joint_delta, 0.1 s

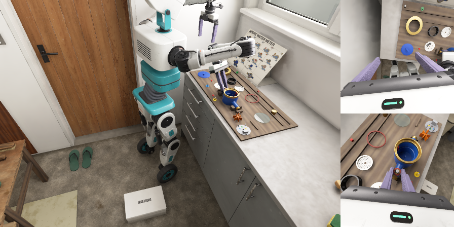R joints 114 40 -123 127 -92 98 168, 353 -301 976, 4 -55 -83, -100 -7 0, 27. L joints 117 13 -88 77 -66 103 -112, 450 30 1182, 0 0 -100, 0 -100 0, 128. Torso joints 399. Base. Camera -554 -992 1719, 42 61 -67, 83 -56 2

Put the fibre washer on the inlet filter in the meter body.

R496503498498497495498497 L500499500497500501499500 B500500500
